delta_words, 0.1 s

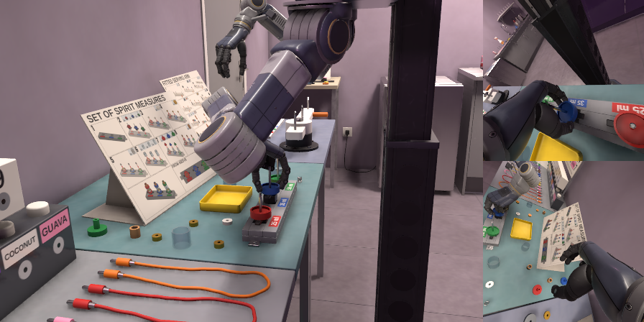R -29 133 1443, 0 100 0, -71 0 -71, 54, tips 15 12 124, 24 81 126, 6 81 126, -10 41 66, -22 39 60. L 57 375 1052, 0 100 1, -91 1 -41, 41, tips 14 -18 124, 24 -74 125, 6 -74 125, -10 -42 56, -22 -42 51. Base. Camera 447, -1 28 96, 100 4 0

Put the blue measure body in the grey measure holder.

R open 1t500500500i500501500m500500500r500500500l500500500 L left 1 down 2 close 15t501483497i499509499m500509498r499500501l501500500 B500500500
